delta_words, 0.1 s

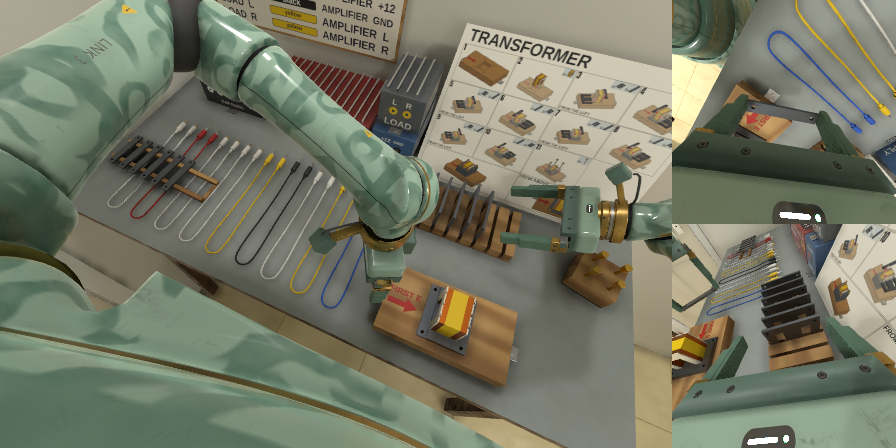R 327 486 308, -82 43 37, 45 8 89, 110. L 62 483 202, -1 100 0, -3 0 100, 95. Base. Head 25 60. Camera 575, 0 86 51, 100 0 0

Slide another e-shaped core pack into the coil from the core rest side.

R left 1 down 20 away 7 tipaway 4 ccw 2 tipright 1 L right 46 down 4 near 29 cw 17 close 10 B500500500 E501500
